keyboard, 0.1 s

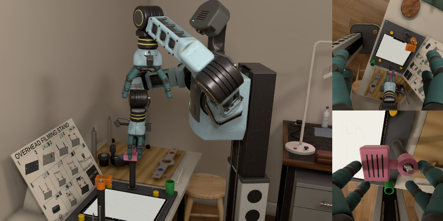R -94 629 1477, -1 100 0, 8 1 100, 82, tips 18 -46 131, 19 51 131, -19 37 131, -19 -37 131. L -47 308 1180, 0 100 0, -99 0 -11, 112, tips 19 66 131, 19 -66 131, -19 -66 131, -19 66 131. Base. Camera 820, 1 29 96, 100 -4 0

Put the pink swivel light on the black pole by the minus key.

R> r11 q3 z21 middle 0 2 0 ring 0 -2 0
